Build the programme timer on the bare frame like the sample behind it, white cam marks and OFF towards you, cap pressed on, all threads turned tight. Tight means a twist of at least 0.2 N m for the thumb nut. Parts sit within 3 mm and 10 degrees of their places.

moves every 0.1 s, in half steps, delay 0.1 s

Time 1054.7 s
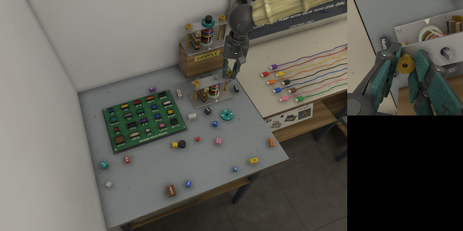C557 R550678417500600500410500544022e651560394

R499498498500520500500
hold
hold
R497498499500456500510
R497498499500412500509e514526510
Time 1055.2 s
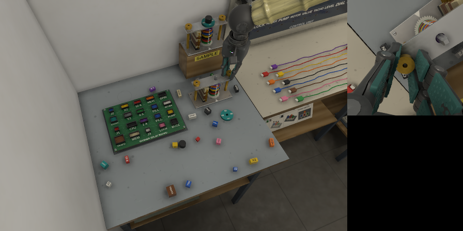C557 R550678417500600500412500548022e651560394

R499498498500398500500
R502500499499396498500e520530511
R500500500500398500500
R500500500498398501500e516526509
R499500498500396500500e513526508
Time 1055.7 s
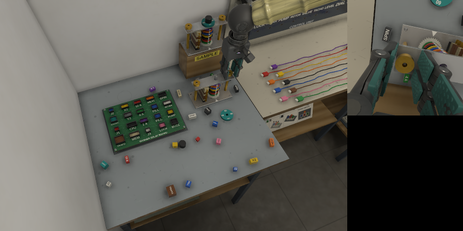C557 R550678417500600500416500446031e656567396

R499500498500398500500
R501500497500398500500e509522506
R499498498500398500500
R500500500500398500500e511520505
R500500500500398500500
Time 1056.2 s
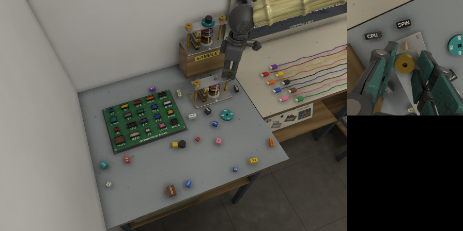C557 R550677417500600500498500400031e658573398

R501500497500398500500e511520505
R499498498498398501500
R499500498498398501500e505516504
R499500498500398500500
R499498498500396500500e505516504
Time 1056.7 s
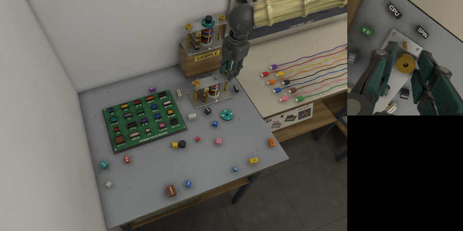C557 R550678417500600500576500435031e660577399

R500498500500396500500
R502500499500398500500e507516503
R499498498500398500500
R499500498500398500500
R499498498498410501484e507512503
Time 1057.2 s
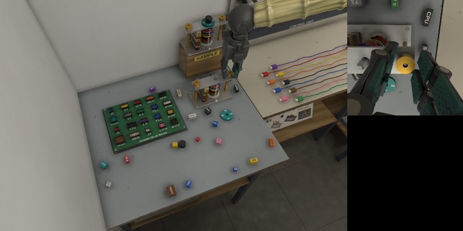C557 R550678417500600500593500537031e662580399

R499498498500484500500
R500500500500564500500e497496499
R499500498500598500500
R499500498500604500500e496490498
R499500498502602499500
